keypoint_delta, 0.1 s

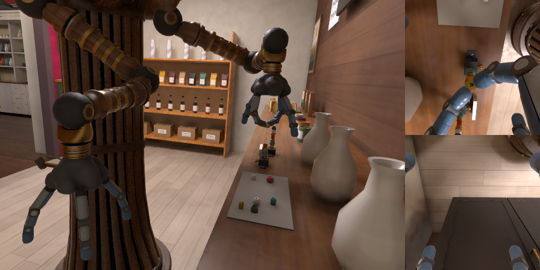R -281 372 550, 0 100 0, 87 0 49, 195, tips 0 -110 179, 109 0 179, 0 109 179, -109 0 179. L 233 162 860, 1 100 -1, -85 0 -53, 12, tips 0 16 163, 117 0 176, 0 -16 163, -116 0 177. Base. Camera 1273, 1 23 97, 100 -5 0

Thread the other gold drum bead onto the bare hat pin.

R500499500i500500500 L512494534511500507488500497t500496497i498500501m500505497r500500500 B500500500
